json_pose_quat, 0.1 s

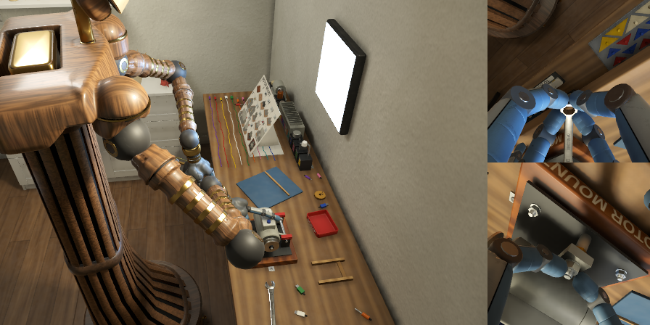R 489 -194 918, 51 -20 -83, 37 93 0, 11, tips 0 -16 165, 116 0 177, 6 14 162, -127 2 171. L 361 76 919, 12 -15 -98, 11 98 -13, 13, tips 0 14 177, 14 0 177, 1 -18 177, -19 0 177. Base. Camera 76 -1170 2166, 27 72 -64, 94 -34 2
{"right": {"position": [0.489, -0.194, 0.918], "rotation": [0.283, 0.178, 0.941, -0.055], "gripper": 0.011, "thumb": [0.000, -0.016, 0.165], "index": [0.116, 0.000, 0.177], "middle": [0.006, 0.014, 0.162], "ring": [-0.127, 0.002, 0.171]}, "left": {"position": [0.361, 0.076, 0.919], "rotation": [0.063, 0.053, 0.994, -0.070], "gripper": 0.013, "thumb": [0.000, 0.014, 0.177], "index": [0.014, 0.000, 0.177], "middle": [0.001, -0.018, 0.177], "ring": [-0.019, 0.000, 0.177]}, "base": [0.000, 0.000, 0.000]}

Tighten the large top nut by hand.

{"right": {"position": [0.487, -0.193, 0.914], "rotation": [0.274, 0.256, 0.924, -0.076], "gripper": 0.000, "thumb": [0.000, 0.010, 0.137], "middle": [-0.002, -0.021, 0.127], "ring": [-0.118, 0.000, 0.176]}, "left": {"position": [0.361, 0.076, 0.920], "rotation": [0.064, 0.053, 0.994, -0.070], "gripper": 0.000, "thumb": [0.004, -0.002, 0.167], "index": [-0.007, -0.005, 0.164], "middle": [-0.001, 0.016, 0.152], "ring": [0.011, -0.001, 0.157]}}
